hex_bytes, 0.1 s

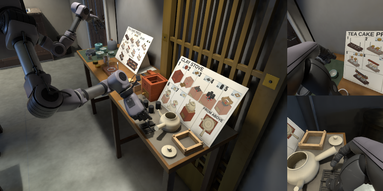R 21 565 700, 51 82 26, 24 16 -96, 15, tips 15 26 124, 22 67 125, 5 44 75, -11 40 67, -27 37 60. L -335 351 1489, 39 92 3, -22 12 -97, 96, tips 15 12 123, 26 -105 124, 5 -106 125, -16 -106 122, -40 -102 103. Base. Camera 646, 0 54 84, 100 0 0

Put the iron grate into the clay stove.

7C480D873800800800D75800800800800800800800800800800800800800800800800800800800800800000800800800800800800800800800800800800800800800800800800
